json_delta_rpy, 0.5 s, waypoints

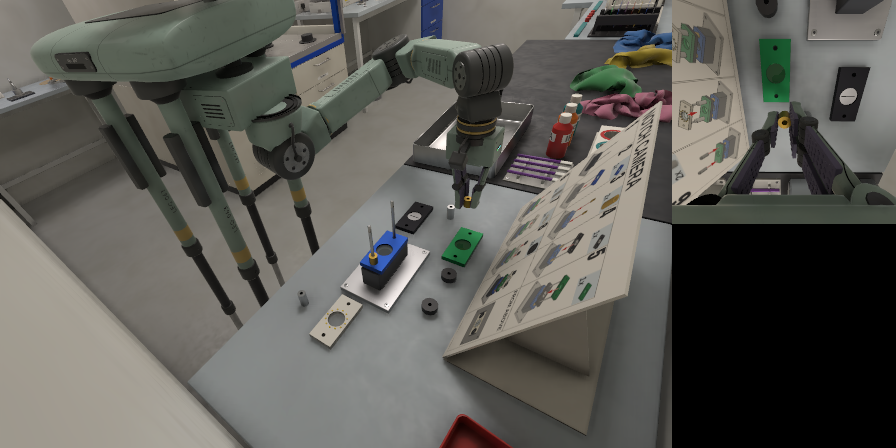R 630 53 93, 1 1 -100, -99 15 -1, 13. Base. Camera 722 -529 532, -46 62 -64, 86 48 -16

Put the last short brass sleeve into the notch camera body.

{"arm": {"position": {"x": -83.2, "y": -98.5, "z": 97.1}, "rotation": {"roll": -0.5, "pitch": 0.4, "yaw": 0.0}, "grip": 0.07}, "base": {"forward": -0.1, "left": 0.0, "turn_left": 0.0}}
